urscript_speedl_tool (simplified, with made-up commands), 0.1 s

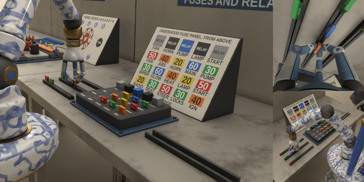R -253 349 1250, 0 100 0, 81 0 59, 4, tips 0 -13 146, 6 7 143, -6 7 143. Base. Camera 1258, 1 29 96, 100 -3 0

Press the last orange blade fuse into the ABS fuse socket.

speedl(in_tool([0.000, 0.000, 0.000, 0.00, 0.00, 0.00]), a=5)
rq_move(255)
set_thumb([0.000, 0.000, 0.000])
set_index([0.000, 0.000, 0.000])
set_middle([0.000, 0.000, 0.000])
set_base([0.000, 0.000, 0.00])
